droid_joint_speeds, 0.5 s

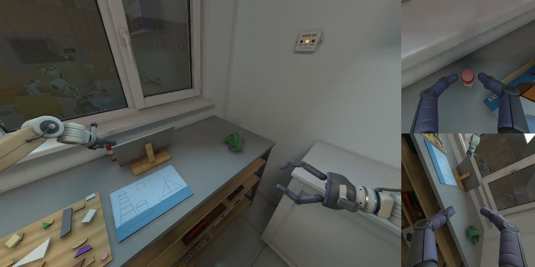R joints 72 66 -85 109 -8 25 99, 453 -157 210, 33 92 -20, 50 0 87, 48, tips 0 -33 146, 0 31 147. L joints 60 68 -43 72 -56 -29 -173, 542 634 122, 62 29 -73, 42 -91 0, 37, tips 0 27 146, 0 -27 146. Torso joints 414. Base. Head 14 31. Camera 117 23 545, 83 21 -52, 25 -97 0

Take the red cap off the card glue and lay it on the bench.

[0.00, 0.00, 0.00, 0.00, 0.00, 0.00, 0.00, 0.62, 0.000, 0.000, 0.000, 0.000, 0.000, 0.000, 0.03, 0.00, -0.09, -0.02, 0.05, 0.03, 0.00, 0.78, 0.000, -0.011, -0.001, 0.000, 0.011, 0.000, 0.000, 0.000, 0.000, 0.000, 0.00, 0.00]
